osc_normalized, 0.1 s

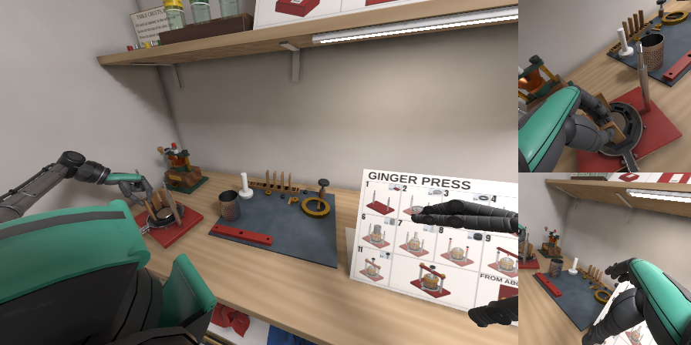R 375 1 272, -4 64 -77, 49 68 54, 96, tips 15 -12 123, 21 106 124, 4 106 125, -13 107 122, -28 104 102. L 137 722 136, 8 -25 -96, -99 -15 -4, 3, tips 15 -36 124, 23 -55 125, 6 -54 125, -10 -43 56, -22 -42 51. Base. Head 46 26. Camera 107 66 504, 58 64 -49, 71 -70 -7

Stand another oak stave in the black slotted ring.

[0.000, 0.000, 0.000, 0.000, 0.000, 0.000, -1.00, 0.000, 0.000, 0.000, 0.000, 0.000, 0.000, 0.000, 0.000, 0.000, 0.000, 0.000, 0.000, 0.000, 0.000, 0.000, 0.000, 0.001, -0.002, -0.001, 0.007, -0.002, 1.00, 0.000, 0.000, 0.000, 0.000, 0.000, 0.000, 0.000, 0.000, 0.000, 0.000, 0.000, 0.000, 0.000, 0.000, 0.000, 0.000, 0.000, 0.000, 0.000, 0.000]
